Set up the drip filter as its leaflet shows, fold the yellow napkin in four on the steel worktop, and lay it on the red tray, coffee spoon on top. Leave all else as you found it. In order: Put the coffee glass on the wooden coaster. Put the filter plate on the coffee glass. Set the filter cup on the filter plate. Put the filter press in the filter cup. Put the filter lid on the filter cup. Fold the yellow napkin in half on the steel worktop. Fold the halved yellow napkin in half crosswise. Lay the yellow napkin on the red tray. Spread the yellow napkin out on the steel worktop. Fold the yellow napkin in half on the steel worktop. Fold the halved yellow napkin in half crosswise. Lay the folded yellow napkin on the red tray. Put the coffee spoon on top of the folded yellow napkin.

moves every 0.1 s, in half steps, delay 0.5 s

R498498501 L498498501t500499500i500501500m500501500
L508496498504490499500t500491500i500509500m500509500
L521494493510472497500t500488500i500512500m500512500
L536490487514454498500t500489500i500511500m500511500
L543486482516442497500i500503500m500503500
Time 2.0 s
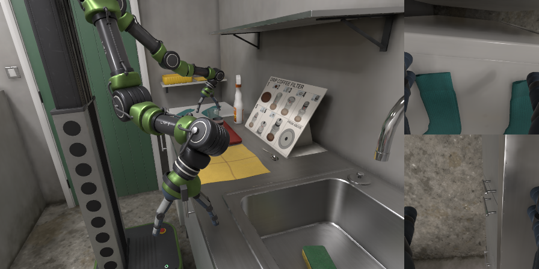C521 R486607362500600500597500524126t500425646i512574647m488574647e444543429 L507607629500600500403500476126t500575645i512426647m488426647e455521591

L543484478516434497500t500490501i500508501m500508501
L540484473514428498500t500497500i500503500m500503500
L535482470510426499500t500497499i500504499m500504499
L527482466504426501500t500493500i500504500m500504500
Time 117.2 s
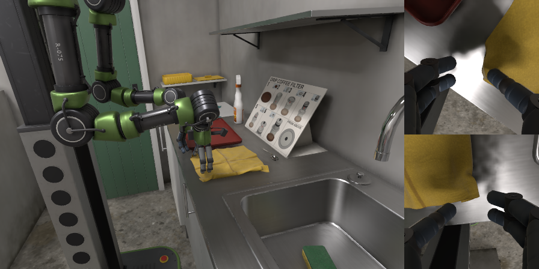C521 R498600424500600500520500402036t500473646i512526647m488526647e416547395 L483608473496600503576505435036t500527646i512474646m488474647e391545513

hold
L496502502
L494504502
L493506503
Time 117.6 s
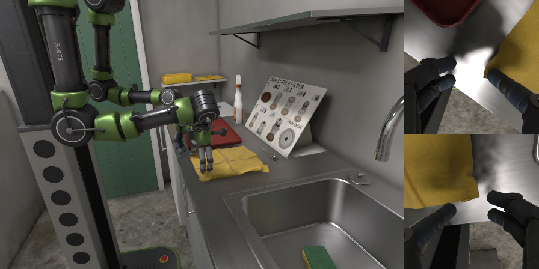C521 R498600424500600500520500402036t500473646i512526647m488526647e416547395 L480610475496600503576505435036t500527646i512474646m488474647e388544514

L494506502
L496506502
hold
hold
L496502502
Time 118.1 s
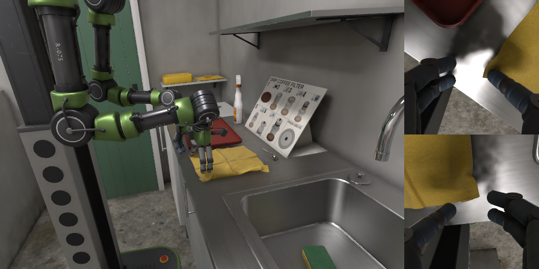C521 R498600424500600500520500402036t500473646i512526647m488526647e416547395 L479610476496600503576505435036t500527646i512474646m488474647e387544514

L496494502
L498486501
L502472499
L508460499
L514454498
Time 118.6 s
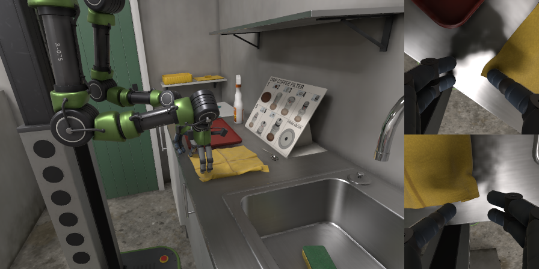C521 R498600424500600500520500402036t500473646i512526647m488526647e416547395 L479611476497600503576505435036t500527645i512474646m488474647e387544514

L517456499
L513470499
hold
hold
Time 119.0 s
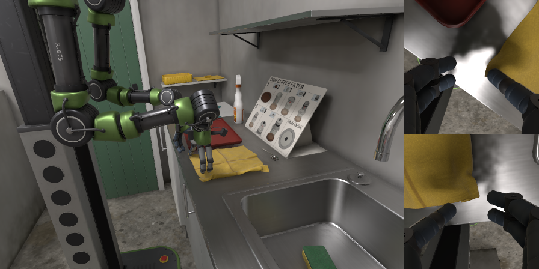C521 R498600424500600500520500402036t500473646i512526647m488526647e416547395 L479608476496600503576505435036t500527646i512474646m488474647e386544514

L500498500
hold
hold
R498500505t500491500i500508500m500508500 L520496500500504500500t500508500i500491500m500492500
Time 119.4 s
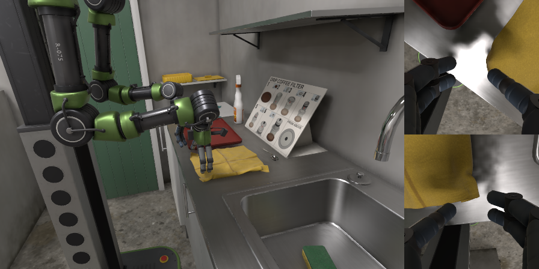C521 R498600424500600500520500402036t500473646i512526647m488526647e416547395 L481602476496600503576505435036t500527646i512474646m488474647e388544513

R497500512t500487500i500513500m500513500 L545494503499510498500t500513500i500487500m500487500
R494502522500498500500t500488500 L578490504499520498500
R494504531 L606488505497526499500
R493504540500496500500 L627486503497532499500
R494504548500496500500 L638488498497534497500
R493504555500494500500 L641490490497536497500
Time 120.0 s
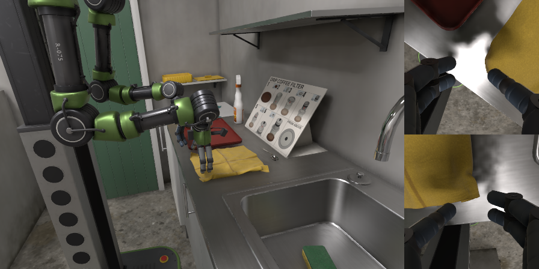C521 R498600424500600500520500402038t500472646i512527647m488527647e416547395 L482602476496600503576505435039t500529646i512473646m488473647e389545513

R490506559 L641494480497536497500
R488506559502494499500 L638498466497538497500
R488504555 L632504453497538497500
R490504548502496499500 L626508443497536497500
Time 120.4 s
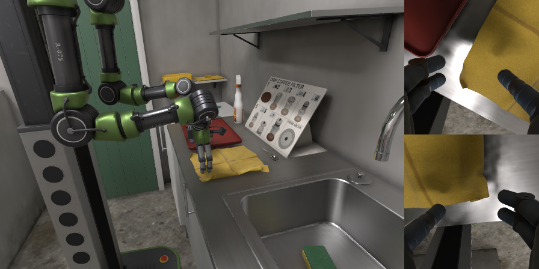C521 R497600429500600500522500402061t500460646i512538647m488538647e417547394 L501600476497600503565504424061t500540646i512462646m488462647e409548506

R493502540500496500500 L615510438497532497500
R494502531 L594510445498526496500
R494502522 L569508458498520496500
R495500513 L539504475
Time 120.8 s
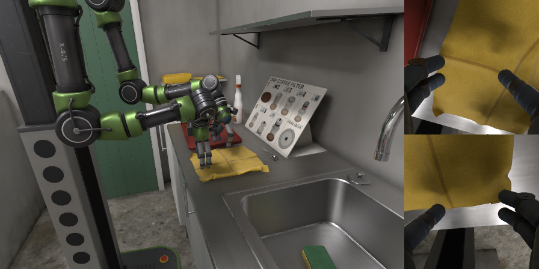C521 R496602439500600500525500403061t500460646i512539647m488539647e419547393 L524600473499600501547502412062t500540646i512462646m488461647e434545501

L517500489499506498500
R497498503
hold
hold
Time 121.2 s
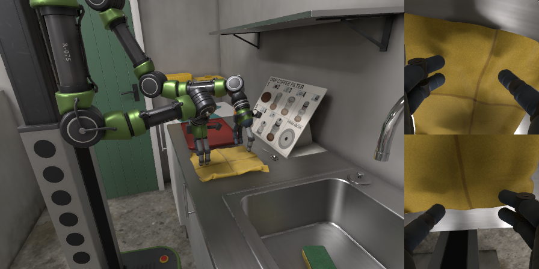C521 R495602445500600500527500404061t500460646i512539647m488539647e421547393 L543602463500600500531500405062t500540646i512462646m488461647e454537496

hold
hold
R496526502t500504500i500496500m500496500 L498526501t500496500i500504500m500504500
R494550502t500505500i500495500m500495500 L496550502498502501500t500495500i500505500m500505500
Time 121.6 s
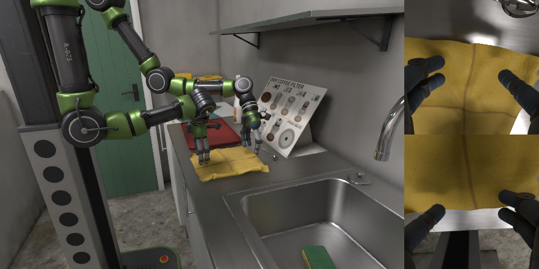C521 R495602446500600500527500404061t500460646i512539647m488539647e421547393 L546602461500600500527500404062t500540646i512462646m488461647e457535496

R494558502t500505500i500495500m500495500 L496558502t500495500m500505500
R496548502502502499500t500505500i500495500m500495500 L498546501t500495500i500505500m500505500
R498528501t500505500i500495500m500495500 L498528501t500495500i500505500m500505500
Rt500505500i500495500m500495500 Lt500495500i500505500m500505500
R496506500500500500500t500505500i500495500m500495500 Lt500495500i500505500m500505500
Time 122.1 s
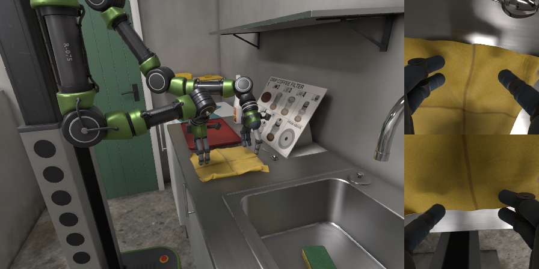C521 R495604446500600500527500404059t500462646i512537647m488537647e421547393 L546604461500600500527500404059t500539646i512463646m488463647e458535496

Rt500505500i500495500m500495500 Lt500495500i500504500m500505500
Rt500505500i500495500m500495500 Lt500494500i500505500m500505500
Rt500505500i500495500m500496500 Lt500494500m500505500
Rt500505500i500495500m500496500 Lt500494500i500504500m500504500
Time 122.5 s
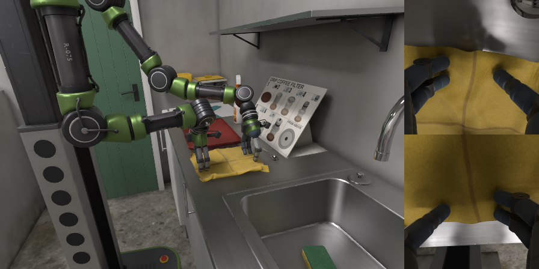C521 R495611447500600500526500404049t500467646i512532646m488532646e421547393 L546611461500600499526499404049t500533646i512468646m488468646e460534495

Rt500505500i500495500m500496500 Lt500495500i500504500m500504500
Rt500505500i500496500m500496500 Lt500495500i500504500m500504500
Rt500505500i500496500m500496500 Lt500495500i500504500m500504500
Rt500505500i500496500m500496500 Lt500495500i500504500m500504500
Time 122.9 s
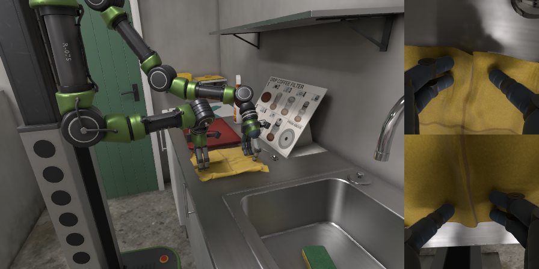C521 R495611447500600500526500404039t500472646i512527646m488528646e421547393 L546611461500600499526499404039t500528646i512472646m488473646e460533495

Rt500504500i500496500 Lt500495500m500504500
R497504499t500504501i500496501m500497501 Lt500496500i500504500m500504500
Rt500504501i500496501m500497501 Lt500496501m500504501
Rt500504501i500496501m500496501 Lt500496501i500503501m500504501
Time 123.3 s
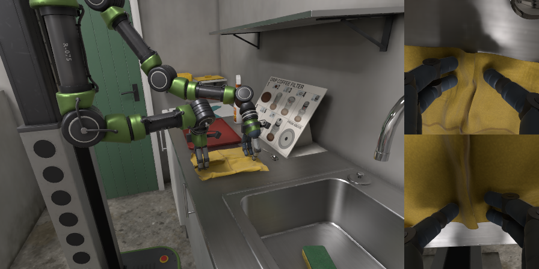C521 R495611447500600501526501404028t500477645i512522646m488523646e421547393 L546611461500600499526499404028t500522645i512477646m488477646e460534495

Rt500505500i500495500m500495500 Lt500496501i500503501m500504501
Rt500505500i500495500m500495500 Lt500495500i500504500m500505500
Rt500505500i500495500m500495500 Lt500495500i500505500m500505500
Rt500505500i500495500m500496500 Lt500495500i500505500m500505500
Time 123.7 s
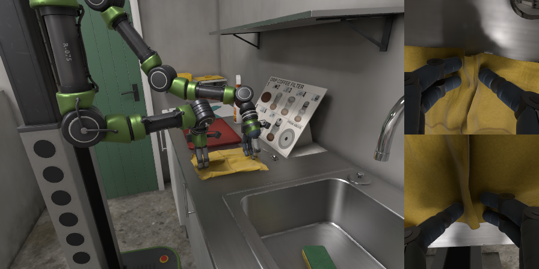C521 R495611447500600501526501404018t500483645i512517646m488519646e421547393 L546611461500600499526499404017t500516645i512482646m488482646e460534495

Rt500504500i500495500m500496500 Lt500495500i500504500m500505500
Rt500504500i500495500m500496500 Lt500497500i500505500m500505500
Rt500504500i500495500m500496500 Lt500500499i500506500m500506500
Rt500499500i500495500m500495500 Li500502499m500506499
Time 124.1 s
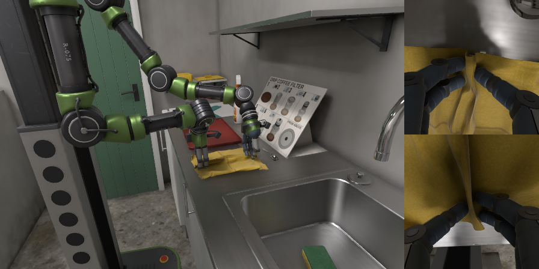C521 R495611447500600501526501404008t500488645i512512647m488514646e421547393 L546611461500600499526499404008t500511646i512485647m488486647e460534495

Ri500499500m500495500 Lt500500499i500501499m500507499
Rt500500499i500499499m500494499 L496506500m500507499
Rt500501500m500494500 Li500502499m500502499
Rt500501500m500494500 Lt500494497i500506498m500504497
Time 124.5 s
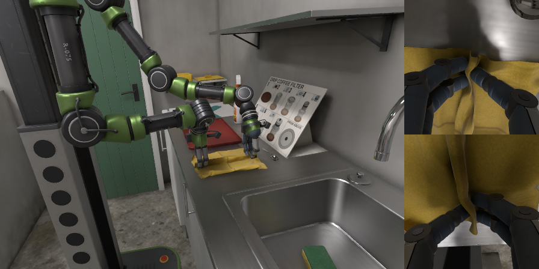C521 R495611447500600501526500404000t500493645i512508647m488510646e421547393 L546611461500600499526499404001t500507646i512487647m488490647e460534495

Rt500504499i500496499m500497499 Lt500489495i500509497m500507496
Rt500509496i500491497m500494497 Lt500488494i500509496m500510495
Rt500514493i500488495m500491495 Li500507497m500510496
Rm500490495
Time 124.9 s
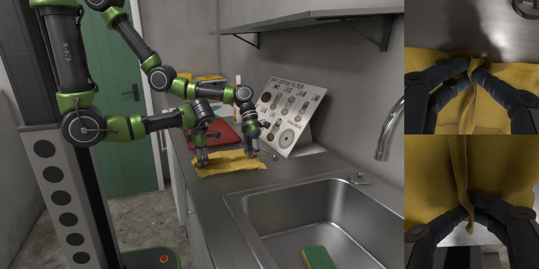C521 R495611447500600500526500404000t500491646i512506647m488506647e421547393 L546611461500600499526499404000t500509645i512488647m488496647e460534495

hold
hold
R496484502t500512495m500491496 L495482504t500490496i500505498m500509496
R494462507501500502500t500511495i500491496m500492496 L495460509502500499500t500491497i500504499m500508497
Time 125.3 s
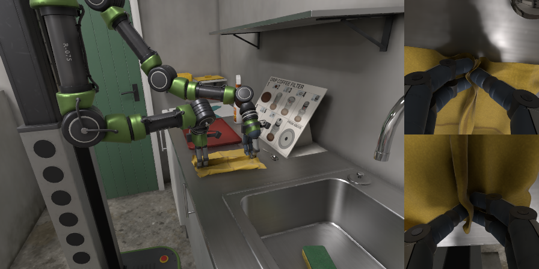C521 R495611447500600501526500404000t500491646i512506647m488505647e421547393 L546611461500600499526499404000t500507644i512493645m488495646e460534495

R491438521508500503500 L492436523509500501500t500492497
R488422538517500504500t500510496i500492497m500493497 L487422536517500504500
R482410555526500506500 L482410555526500506500
R477400570532500508500t500509496 L477400570532500508500m500508497
R476396577534500509500 L477396579535500511500t500493497
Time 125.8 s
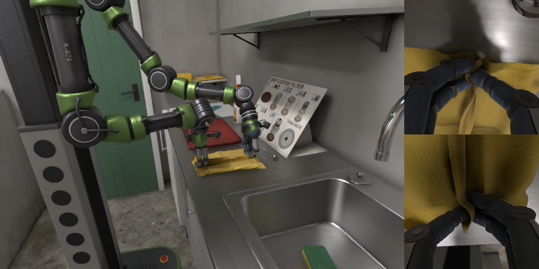C521 R495609447500600501526501404000t500492645i512505647m488504646e421547393 L546609461500600499526499404000t500507644i512493645m488494646e459534496

R475396580534500509500 L475394580537500510500i500504499
R478406572534500509500m500494497 L479404574535500511500
R482424560532498508500 L482422560533500510500
R490472528523498508500 L490470528523498508500
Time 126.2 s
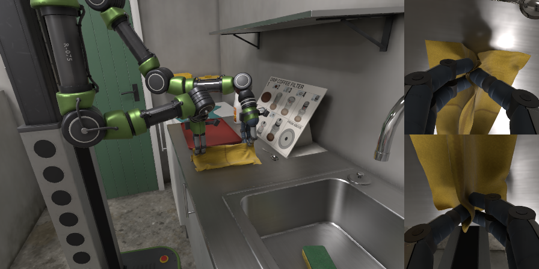C521 R492595455497599513526513404000t500493645i512505647m488505646e421547393 L544596469498599511526511404000t500507645i512493645m488494647e456536497

R498518494 L498516494
R507554465 L507552465
R512568445503500501500 L512566445503500501500
R517570432 L517568432
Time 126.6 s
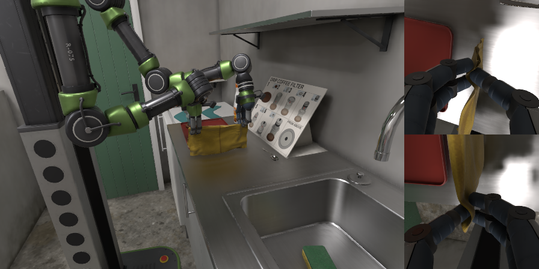C521 R489580468492595531525532409000t500493645i512505647m488505646e423547394 L541580482492595530525531408000t500507645i512493646m488494647e456536497

R518566425499500498500 L518564425
R519558421494500496500 L520558420494500496500
R519552416488500497500 L520552418487500495500
R521548415483500496500 L521546415484500494500
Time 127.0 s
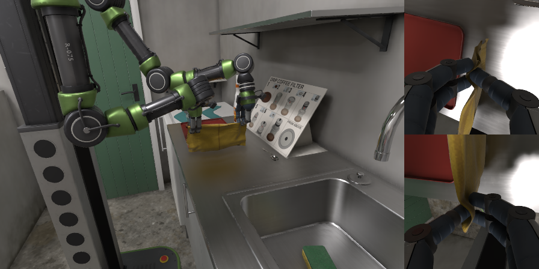C521 R489583466490593536525537411000t500493645i512505647m488505646e422547393 L541584480490593535525536410000t500507645i512493646m488494647e458535495

R523544415481500495500 L520544413482500494500
R522542413478500494500 L522540413478500494500
R522542413475500493500 L522540413475500493500
R522540413471500493500 L522538413470500491500
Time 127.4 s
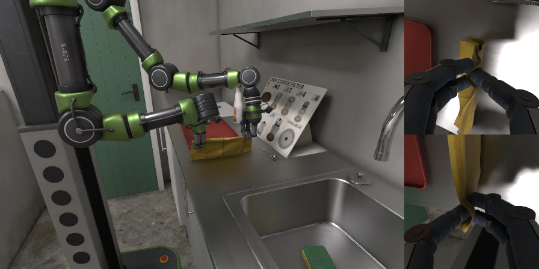C521 R493594454490593535525537410000t500493645i512505647m488505646e420547394 L544594468490593534525536410000t500507645i512493646m488494647e462531490

R521536415468500492500 L521536415469500489500
R518528425473500492500 L517528428472500490500
R514520440478500494500 L513520443477500492500
R508512462485500495500 L507510465
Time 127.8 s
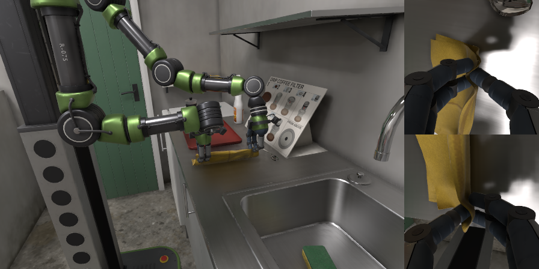C521 R497603437493597524526525407000t500493645i512505647m488505646e420547395 L549603451493597523526524406000t500507645i512493646m488494647e469525484

L503504481
hold
hold
hold
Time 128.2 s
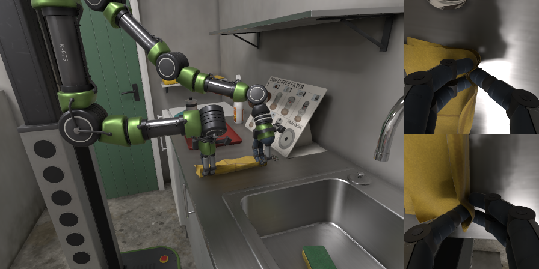C521 R501608425497599511526511404000t500493645i512505647m488505646e421547396 L552608439498600509526510404000t500507645i512493646m488494647e473521481

hold
hold
hold
R499500503 L496496502
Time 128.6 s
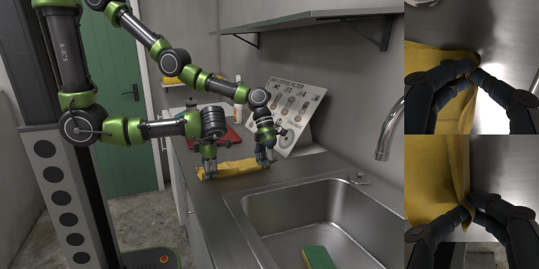C521 R502609421498600506527506404000t500493645i512505647m488505646e421547396 L553609435499600505526505404000t500507645i512493646m488494647e475517479

hold
hold
R497498503
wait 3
Rt500504498i500497498m500498499 Lt500495498i500501499m500505498
R498498501t500486501i500515501m500516502 Lt500506500i500492500m500494499
Rt500467501i500532501m500533501 Lt500518501i500482501m500482500
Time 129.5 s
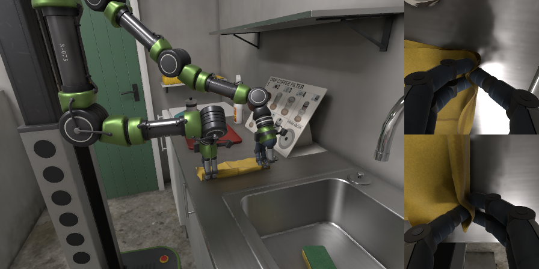C521 R502609422498600505527506404000t500493645i512505647m488505646e421547396 L553609435499600505526505404000t500507645i512493646m488494647e475518479

Rt500465501i500538500m500538500 Lt500522501i500480501m500478500
Rt500471499i500530499m500530499
hold
Ri500508499
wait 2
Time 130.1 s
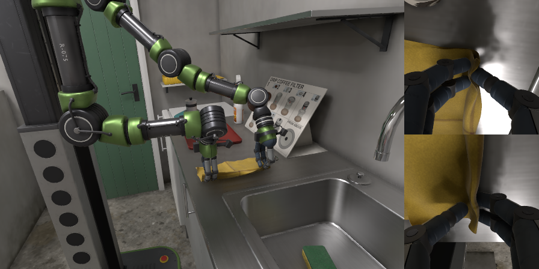C521 R502609422498600505527506404019t500481646i512517648m488517648e421547396 L553609435499600505526505404006t500512645i512487646m488490646e475518479

hold
R498492501 L496488502
R498482501 L496470502
R498468501500508500500 L489448511498500501500
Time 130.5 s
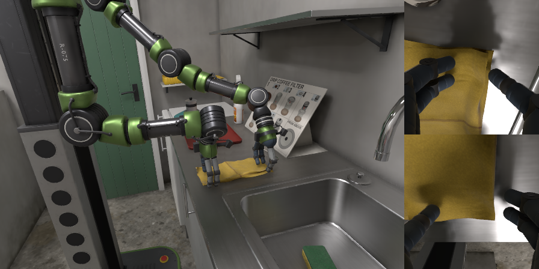C521 R502609422498600506527506404077t500452645i512546647m488546647e421547396 L553609435499600505526505404040t500529646i512472647m488472647e475518479

R498456501500522500500 L477428527
R502450499498534501500 L455430552498498501500
R507452495498544501500 L432448576
R512462488498550501500 L414472595497498499500
R521472483498552501500 L407486604
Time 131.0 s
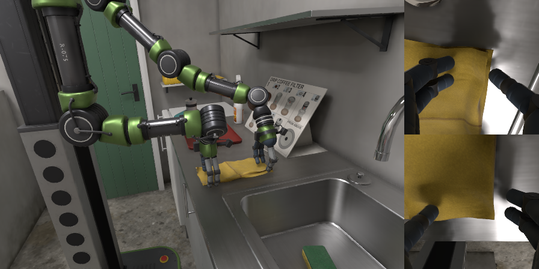C521 R502608422498600506527506404077t500452645i512547647m488546647e421547396 L553607435499600505526505404040t500529646i512472647m488472647e474519480

R531482476498552501500 L403494604
R540492470498552501500 L401496600500498500500
R544500464498554501500 L397496595
R547504463497554499500 L392496589498498501500
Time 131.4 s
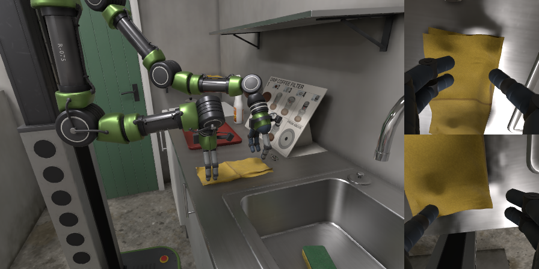C521 R503600421499600505508505400077t500452645i512547647m488546647e418547396 L546596443499600504527504404040t500529646i512472647m488472647e458533489

R546504461497554499500 L384496581
R546504461497554499500 L379498573498498501500
R546504461497554499500 L375498564
R547504463498554501500 L372498556
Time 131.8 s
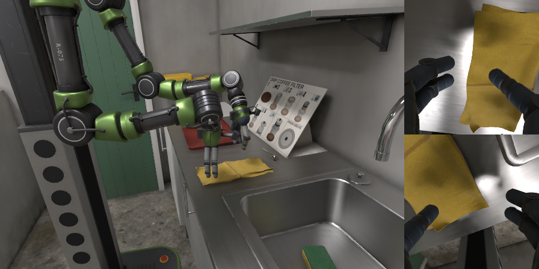C521 R507597417499600505482504402077t500452645i512547647m488546647e418547396 L533595458500600503528502404040t500529646i512472647m488472647e444541496

R549504462498554501500 L369498549501498502500
R549504462498554501500 L368500542
R548506460497554499500 L366500537498498501500
R548506460496552500500 L365500535498498501500
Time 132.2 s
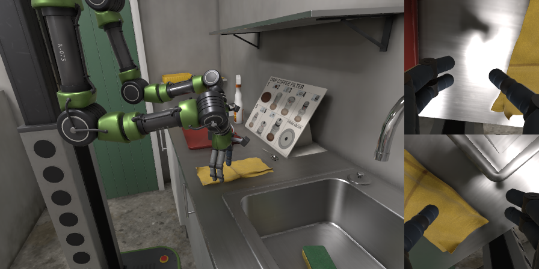C521 R515598411500600504453503412077t500452645i512547647m488546647e420547396 L515595472500600501529501404040t500529646i512472647m488472647e425547503

R546506461496552500500 L367500534
R547504463497552499500 L371498535500498500500
R542504465497548499500 L389498529500498500500
R535502470497540499500 L410498523
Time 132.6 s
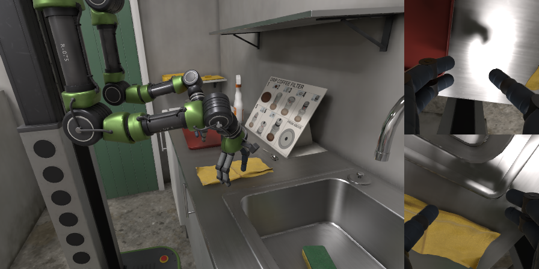C521 R524599404500600503425502434077t500452645i512547647m488546647e425548396 L491595481500600501530501405040t500529646i512472647m488472647e397547507

R526502478498528501500 L439500515
hold
L486500504
hold
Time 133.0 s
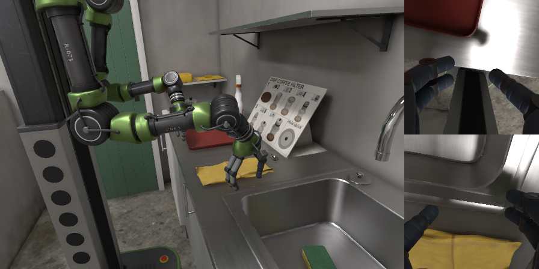C521 R532601398500600501409501459077t500452645i512547647m488546647e431548396 L470595487500600500531500405040t500529646i512472647m488472647e376541506

hold
hold
hold
B499507500
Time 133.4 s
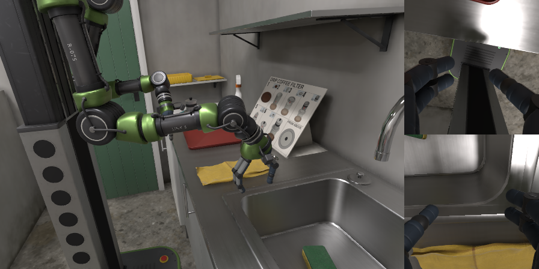C521 R536601394500600500404500473077t500452645i512547647m488546647e433547396 L460595489500600500531500405040t500529646i512472647m488472647e369537504

R498498501 B498520500
B496535500
B495546501
B494554501
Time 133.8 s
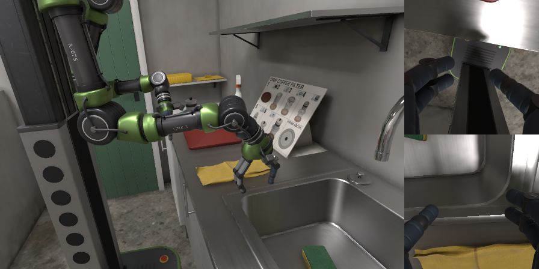C521 R537601394500600500404500473077t500452645i512547647m488546647e434547396 L460595490500600500531500405040t500529646i512472647m488472647e368537504

R495496509499502498500 B493557501
B493555501
L500498494500500500500 B494549501
B496540500
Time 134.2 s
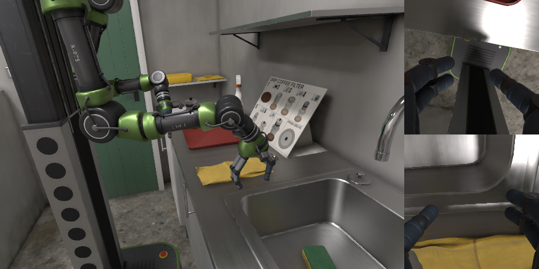C521 R534601406500600501404500473077t500452645i512547647m488546647e430547409 L457595501500600501531501405040t500529646i512472647m488472647e365537517

B497529500
B498515500
hold
hold
